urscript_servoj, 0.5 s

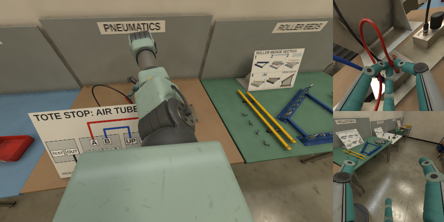R joints 101 114 -55 137 -78 62 -77, 317 -361 438, 83 43 -35, 28 -87 -40, 142, tips 0 -82 147, 71 41 147, -71 41 147. L joints 44 106 -131 67 -72 121 37, -120 553 96, -32 -86 -40, -94 34 4, 5, tips 0 22 146, 4 -1 146, -6 -1 147. Torso joints 388. Base. Head 85 49. Camera 27 78 570, 6 65 -76, 100 -9 0
servoj([1.7568, 1.9832, -0.9567, 2.3859, -1.3665, 1.0802, -1.3407]) # right
rq_move(0) # right
set_thumb([0.000, -0.082, 0.147]) # right
set_index([0.071, 0.041, 0.147]) # right
set_middle([-0.071, 0.041, 0.147]) # right
servoj([0.7678, 1.8477, -2.2787, 1.1759, -1.2528, 2.1087, 0.6508]) # left
rq_move(245) # left
set_thumb([0.000, 0.022, 0.146]) # left
set_index([0.004, -0.001, 0.146]) # left
set_middle([-0.006, -0.001, 0.147]) # left
set_torso([0.388])
set_base([0.000, 0.000, 0.0000])
set_head([1.4835, 0.8564])

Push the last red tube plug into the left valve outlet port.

servoj([1.7567, 1.9827, -0.9556, 2.3865, -1.3670, 1.0805, -1.3396]) # right
servoj([0.7819, 1.8292, -2.3132, 1.1639, -1.2255, 2.0901, 0.6506]) # left
rq_move(217) # left
set_thumb([0.000, 0.000, 0.134]) # left
set_index([-0.024, 0.014, 0.121]) # left
set_middle([0.026, 0.014, 0.120]) # left
